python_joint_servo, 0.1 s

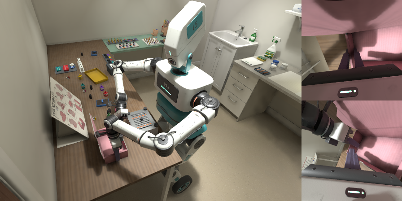R joints 67 52 -93 122 -135 22 -91, 448 -1 98, 39 77 -51, 18 -61 -77, 0. L joints 79 12 -90 76 -106 94 -122, 501 68 29, 2 18 -98, -12 -98 -18, 16. Torso joints 308. Base. Camera 675 640 953, -43 -64 -64, -85 52 5
right.servo_j([1.170, 0.909, -1.625, 2.124, -2.355, 0.385, -1.591])
right.gripper.move(0.000)
left.servo_j([1.371, 0.202, -1.567, 1.328, -1.846, 1.645, -2.130])
left.gripper.move(0.016)
torso.move(0.308)
base.move(0.000, 0.000, 0.000)

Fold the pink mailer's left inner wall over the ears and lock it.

right.servo_j([1.104, 0.783, -1.558, 2.068, -2.443, 0.446, -1.533])
left.servo_j([1.368, 0.194, -1.576, 1.319, -1.852, 1.647, -2.128])
left.gripper.move(0.010)
